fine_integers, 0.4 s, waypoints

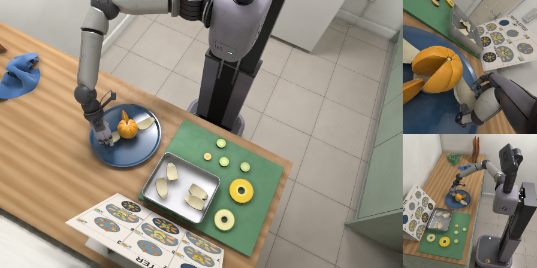R 533 -250 35, 0 0 -100, 62 78 0, 21, tips 13 15 91, 14 62 91, 5 37 57, -8 34 51. Base. Camera 800 160 1016, -42 -11 -90, -44 89 10
53300,-25034,3508,10353,29624,22,2117,1328,1541,9070,1393,6171,9085,539,3666,5716,-812,3413,5116,0,0,0

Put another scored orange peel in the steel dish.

54500,-19104,9202,10413,29602,-57,632,1395,2080,8983,1465,5693,9028,537,3662,5710,-811,3489,5026,-45,52,-2
